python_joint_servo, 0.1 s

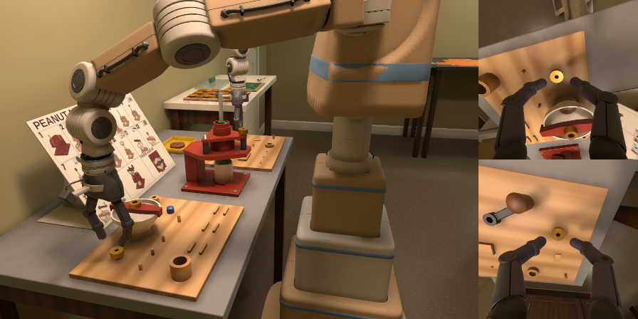R joints 93 40 -129 84 -53 5 -140, 409 -371 66, 0 0 -100, 10 -100 0, 38, tips 0 -28 146, 0 27 147. L joints 86 31 -126 48 -57 21 -78, 477 422 66, 0 0 -100, 97 -22 0, 38, tips 0 28 146, 0 -27 146. Torso joints 523. Base. Camera 64 969 478, 23 -90 -37, -97 -24 -2
right.servo_j([1.631, 0.701, -2.244, 1.472, -0.931, 0.091, -2.446])
right.gripper.move(0.038)
right.move_thumb(0.000, -0.028, 0.146)
right.move_index(0.000, 0.027, 0.147)
left.servo_j([1.507, 0.540, -2.196, 0.840, -0.993, 0.371, -1.362])
left.gripper.move(0.038)
left.move_thumb(0.000, 0.028, 0.146)
left.move_index(0.000, -0.027, 0.146)
torso.move(0.523)
base.move(0.000, 0.000, 0.000)

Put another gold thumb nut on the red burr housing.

right.gripper.move(0.039)
left.servo_j([1.491, 0.536, -2.194, 0.828, -0.984, 0.369, -1.355])
